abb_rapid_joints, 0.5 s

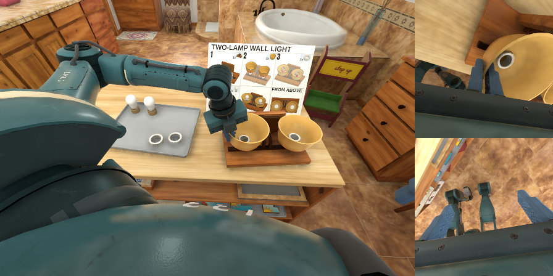R joints 109 52 -85 125 -69 99 -105, 340 -181 284, 0 0 -100, 0 -100 0, 110. L joints 80 61 -88 123 74 -74 116, 417 206 116, 22 -14 -97, 76 -59 26, 7. Torso joints 352. Base. Head 38 49. Camera 91 48 516, 52 40 -75, 61 -79 0
T_ROB_R: MoveAbsJ [109.2,51.9,-85.3,124.5,-68.8,99.2,-105.1], vmax, fine, tool0;
T_ROB_R: g_MoveTo 110.0;
T_ROB_L: MoveAbsJ [79.7,61.1,-88.2,123.1,74.4,-73.7,115.7], vmax, fine, tool0;
T_ROB_L: g_MoveTo 6.8;
Set_torso [351.5];
Set_base [0.0,0.0,0.0];
Set_head [37.6,48.9];

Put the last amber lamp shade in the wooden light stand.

T_ROB_L: MoveAbsJ [78.2,61.0,-88.9,122.9,72.4,-72.0,116.0], vmax, fine, tool0;
T_ROB_L: g_MoveTo 0.0;
Set_base [-0.1,0.1,0.0];
